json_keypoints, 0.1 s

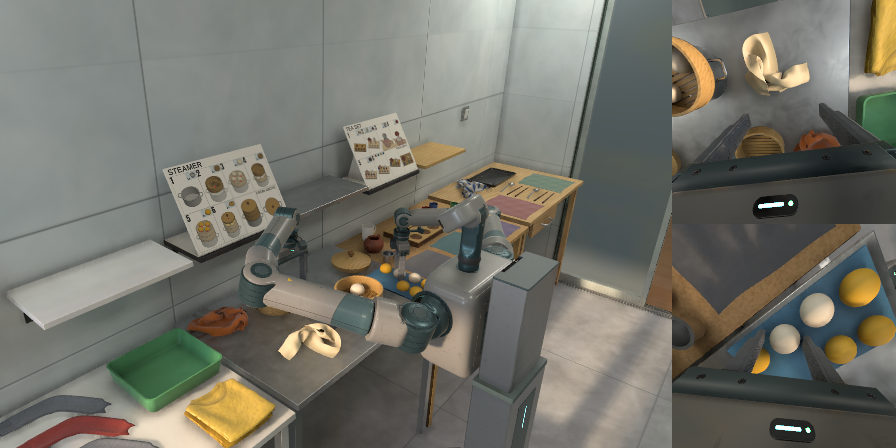R 568 -415 24, 0 0 -100, -73 68 0, 70. L 595 208 206, 0 0 -100, 0 100 0, 128. Base. Camera -549 1257 1126, 61 -68 -40, -74 -67 1
{"right": {"points": [568.5, -414.9, 143.5, 601.2, -445.5, 23.4, 535.3, -384.2, 23.6]}, "left": {"points": [595.6, 208.2, 325.8, 595.2, 282.3, 205.8, 595.4, 134.3, 205.7]}, "base": [0.0, 0.0, 0.000]}

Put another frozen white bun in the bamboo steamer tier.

{"right": {"points": [568.6, -415.0, 140.1, 601.5, -445.5, 20.1, 535.6, -384.1, 20.2]}, "left": {"points": [595.5, 208.2, 325.8, 595.1, 282.3, 205.9, 595.3, 134.3, 205.8]}, "base": [0.0, -0.1, 0.000]}
